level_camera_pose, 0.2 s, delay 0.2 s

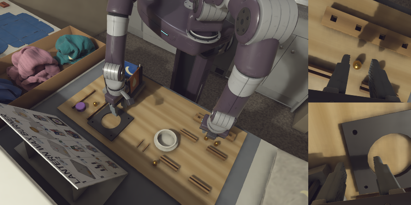R -117 681 509, 0 100 0, -59 0 -81, 48. L 264 657 390, 15 94 32, 90 0 -44, 34. Base. Camera 720, 4 78 63, 100 -6 0
R471670377500600500441500419048 L566664348515594532590500456034 B500500500

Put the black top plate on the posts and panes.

R471674377500600500441500419048
